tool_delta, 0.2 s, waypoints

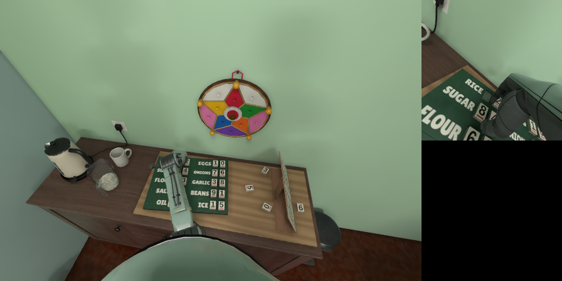R -181 892 585, 0 100 1, 7 -1 100, 28, tips 19 23 149, 20 89 150, 8 52 86, -13 48 76. Base. Head -16 49. Camera 968, 0 75 66, 100 0 0

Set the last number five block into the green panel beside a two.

R422486488501500532500t500500500i500501500m500500502r500500503 B500500500
